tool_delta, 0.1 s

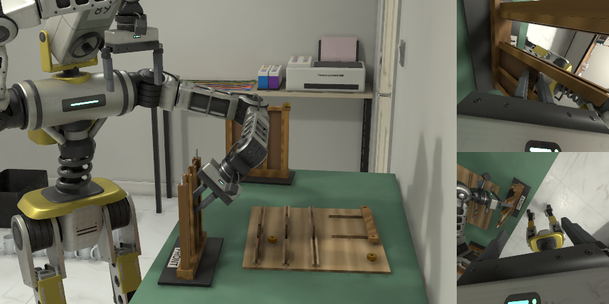R -216 273 1400, 0 100 0, -81 0 -58, 110. L -98 602 1467, -72 69 8, -69 -72 8, 18. Base. Camera 762, 0 30 95, 100 1 0

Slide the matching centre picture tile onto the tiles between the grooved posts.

R500500500 L500500503500499501510 B500500500
